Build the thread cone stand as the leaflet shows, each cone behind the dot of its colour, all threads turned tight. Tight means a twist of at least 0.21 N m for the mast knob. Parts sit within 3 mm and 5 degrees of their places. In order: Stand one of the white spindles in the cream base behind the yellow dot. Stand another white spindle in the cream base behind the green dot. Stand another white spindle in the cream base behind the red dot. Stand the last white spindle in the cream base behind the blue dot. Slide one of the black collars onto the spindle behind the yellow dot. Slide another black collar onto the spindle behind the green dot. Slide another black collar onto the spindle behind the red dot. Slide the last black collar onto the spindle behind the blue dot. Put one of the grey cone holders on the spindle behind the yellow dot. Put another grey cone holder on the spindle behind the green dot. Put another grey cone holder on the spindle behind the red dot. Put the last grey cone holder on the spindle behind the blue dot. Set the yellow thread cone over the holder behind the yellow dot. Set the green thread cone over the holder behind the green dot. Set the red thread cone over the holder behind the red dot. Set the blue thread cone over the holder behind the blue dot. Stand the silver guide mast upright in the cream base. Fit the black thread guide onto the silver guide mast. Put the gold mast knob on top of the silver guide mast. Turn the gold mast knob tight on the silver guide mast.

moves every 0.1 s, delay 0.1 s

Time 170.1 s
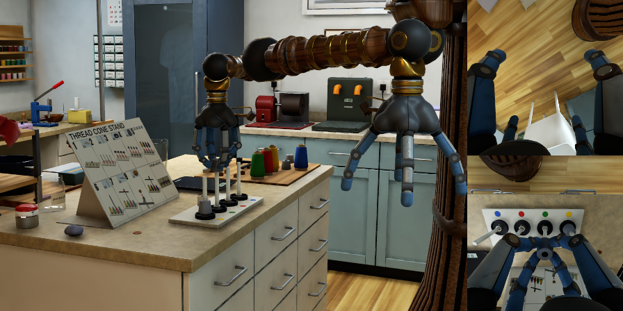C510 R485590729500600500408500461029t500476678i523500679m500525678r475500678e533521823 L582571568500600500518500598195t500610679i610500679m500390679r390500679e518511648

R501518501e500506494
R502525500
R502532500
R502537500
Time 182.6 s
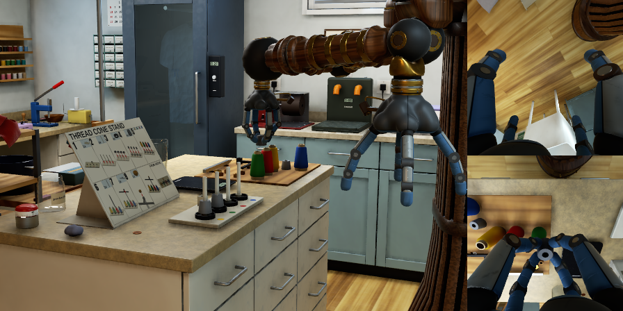C510 R521588843501600501408501462029t500478678i523500678m500526678r475500678e604522912 L582571568500600500518500598195t500610679i610500679m500390679r390500679e518511648

R479494441
R479494441e448501469
R479495441e449498466
R479494441e451499462
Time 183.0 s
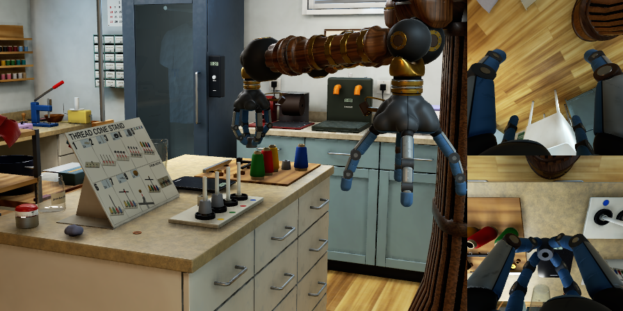C510 R512585817501600501408501462029t500478678i523500678m500526678r475500678e580522899 L582571568500600500518500598195t500610679i610500679m500390679r390500679e518511648

R479494442e453499458
R479494442e456498456
R479495442e459497454
R479494442e462496452
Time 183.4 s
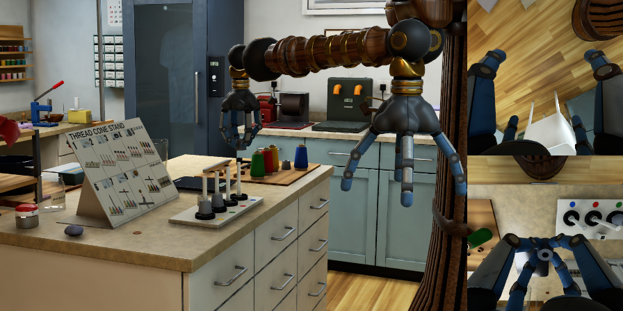C510 R502583790501600501408501462029t500478678i523500678m500526678r475500678e559521881 L582571568500600500518500598195t500610679i610500679m500390679r390500679e518511648

R480494442e466496451
R480494443e469495449
R481495449e474495451
R484496456e480497457
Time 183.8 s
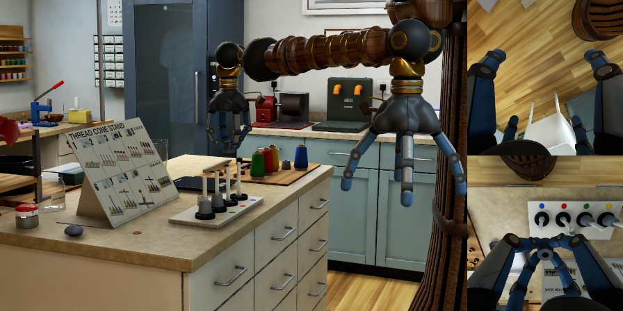C510 R493581764501600501408501462029t500478678i523500678m500526678r475500678e543519858 L582571568500600500518500598195t500610679i610500679m500390679r390500679e518511648

R489502468e487502467
R493509479e493505478
R497513491e497506488
R499512499
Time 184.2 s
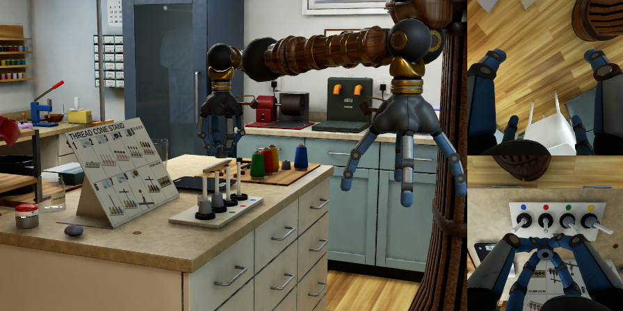C510 R488584750501600501408501462029t500478678i523500678m500526678r475500678e537518843 L582571568500600500518500598195t500610679i610500679m500390679r390500679e518511648

hold
R501501501
hold
hold
hold
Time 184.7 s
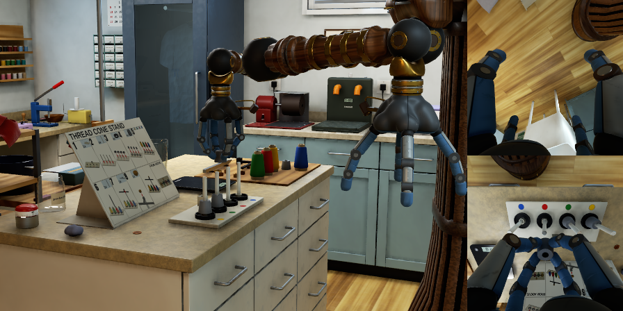C510 R488586750500600500408500462029t500478678i523500678m500526678r475500678e537520842 L582571568500600500518500598195t500610679i610500679m500390679r390500679e518511648

hold
R502499502
R502499503
Rt500510495m500483491r516499491
hold
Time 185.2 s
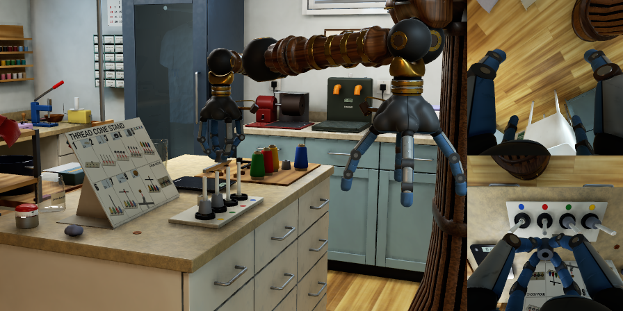C510 R488586750500600500408500462029t500478678i523500678m500526678r475500678e537520843 L582571568500600500518500598195t500610679i610500679m500390679r390500679e518511648

hold
hold
hold
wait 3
R505500500
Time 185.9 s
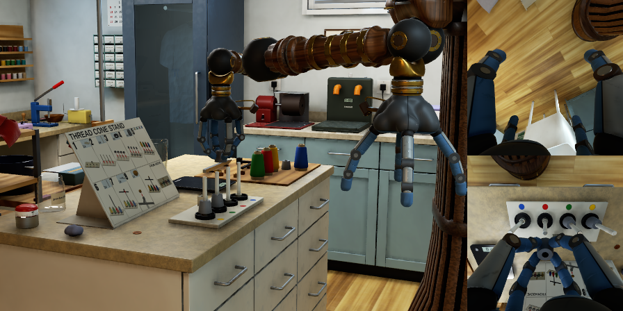C510 R488586751500600500408500462029t500477678i523500678m500526678r475500678e537520843 L582571568500600500518500598195t500610679i610500679m500390679r390500679e518511648

R510502498
R514504496
R514505496
R510506497
